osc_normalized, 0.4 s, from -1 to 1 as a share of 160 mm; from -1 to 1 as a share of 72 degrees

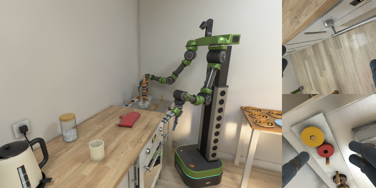R 584 -621 950, 17 15 -97, -61 79 1, 62, tips 0 -40 145, 12 39 147, -12 39 146. L 583 463 982, 61 29 -74, -66 -32 -68, 126, tips 0 75 145, 12 -74 147, -12 -74 147. Base. Camera 970 1410 1513, -18 -94 -28, -98 19 -1

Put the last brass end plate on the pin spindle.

[0.108, -0.117, -0.208, -0.014, 0.014, 0.002, 0.02, 0.000, 0.000, 0.000, 0.000, 0.000, 0.000, 0.000, 0.000, 0.000, 0.001, -0.003, 0.000, 0.000, 0.000, 0.000, -1.00, 0.000, 0.000, 0.000, 0.000, 0.000, 0.000, 0.000, 0.000, 0.000, 0.000, 0.000, 0.000]
